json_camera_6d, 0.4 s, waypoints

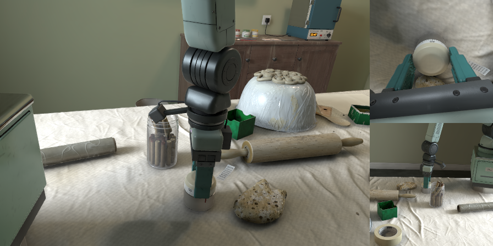R 30 111 543, -6 90 42, -3 -43 90, 61. Camera 384, 6 -90 -43
{"arm": {"position": [0.030, 0.111, 0.543], "rotation": [-0.998, -0.038, -0.053, -0.032, -0.427, 0.904], "gripper": 0.061}}

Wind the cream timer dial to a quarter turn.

{"arm": {"position": [0.025, 0.125, 0.547], "rotation": [-0.998, -0.035, -0.053, -0.033, -0.426, 0.904], "gripper": 0.051}}
